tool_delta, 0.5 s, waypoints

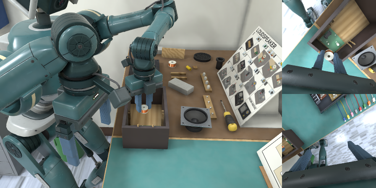R -100 348 350, 0 100 0, -38 0 -93, 110. L 10 499 646, 0 100 0, 87 0 49, 27. Base. Camera 656, 0 57 82, 100 0 0

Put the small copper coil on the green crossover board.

R500500500 L499498558500500502474 B500500500
